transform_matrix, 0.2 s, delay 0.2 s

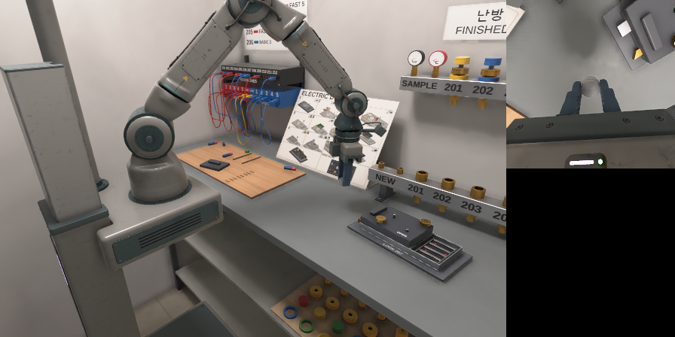R 500 -270 105, -1 0 -100, -59 -81 0, 27. Base. Camera -220 -750 511, 57 72 -40, 77 -64 -5
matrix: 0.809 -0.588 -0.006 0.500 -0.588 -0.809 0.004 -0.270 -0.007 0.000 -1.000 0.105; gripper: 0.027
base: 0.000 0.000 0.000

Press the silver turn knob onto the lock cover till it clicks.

matrix: 0.870 -0.493 -0.004 0.499 -0.493 -0.870 -0.006 -0.375 0.000 0.007 -1.000 0.101; gripper: 0.019
